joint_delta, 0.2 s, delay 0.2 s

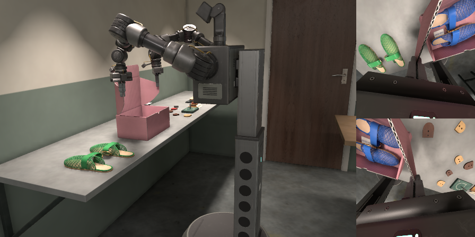R joints 122 27 -123 93 -73 27 -64, 559 -266 276, -1 -2 -100, 58 -82 1, 2. L joints 120 15 -118 91 -71 29 -50, 556 151 277, -1 2 -100, -56 -83 -1, 2. Torso joints 771. Base. Camera -358 1444 522, 40 -88 -24, -91 -40 -3

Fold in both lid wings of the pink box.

R496474535558514487842498 L491466541527505487821498 T501
